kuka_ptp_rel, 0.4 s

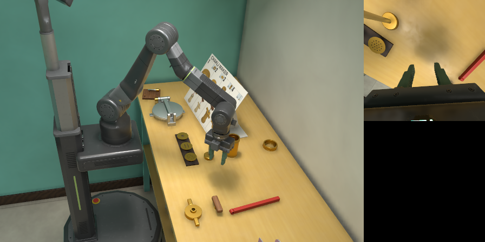R joints 35 39 82 0 59 -78, 444 -351 122, 0 0 -100, 68 -74 0, 44. Torso joints 490. Base. Camera -15 -1441 1153, 21 78 -58, 97 -24 4

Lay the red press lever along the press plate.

PTP_REL {A1 5.03, A2 11.59, A3 -20.03, A4 -0.02, A5 8.30, A6 15.60}
